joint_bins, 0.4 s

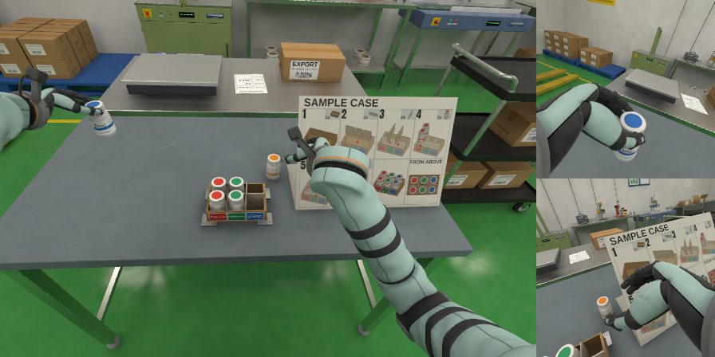R joints 32 25 -7 125 33 -111 134, 563 -236 212, 69 39 -62, 50 -87 1, 45, tips 13 11 105, 17 68 105, 3 69 105. L joints 67 31 -16 62 59 -57 82, 768 167 262, 39 -74 -54, -88 -47 0, 33, tips 13 -14 105, 18 -59 105, 3 -60 105. Torso joints 223. Base. Head -18 36. Camera 156 -27 570, 67 -25 -70, -31 -95 5

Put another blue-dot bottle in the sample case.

127 157 183 133 190 126 102 143 128 128 128 128 128 128 128 128 128 128 128 128 128 128 128 128 57 128 128 128 128 128 128 128 128 128 127 128 128 128 128 128
